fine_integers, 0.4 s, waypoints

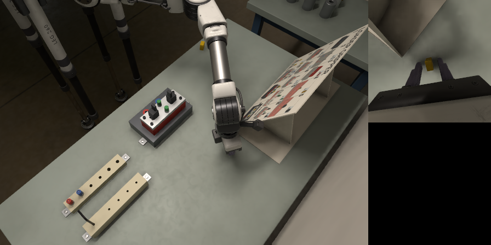R 863 -22 23, 9 13 -99, 82 -58 -1, 40. Base. Camera 1019 -389 823, -35 36 -87, 74 67 -2
86290,-2179,2260,-27131,-14042,-2125,4009,0,0,0

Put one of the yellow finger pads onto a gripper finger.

86294,-2205,2330,-27137,-14042,-2131,9,-3,-5,0
